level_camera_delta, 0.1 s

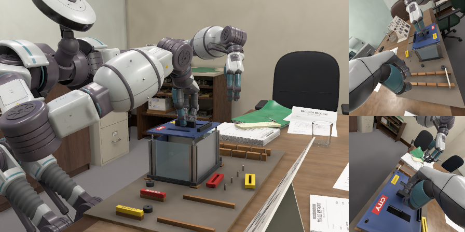R 33 286 1250, 1 100 1, 45 -1 89, 9, tips 22 43 153, 34 73 155, 9 73 154. L 222 252 1518, 0 100 0, -2 0 100, 18, tips 21 -39 154, 34 -78 154, 9 -77 154. Base. Camera 1223, 0 21 98, 100 1 0

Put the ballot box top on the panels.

R500502500500500499491t502511497i499494498m500496498 L500500500500500500501t500500500 B500500500
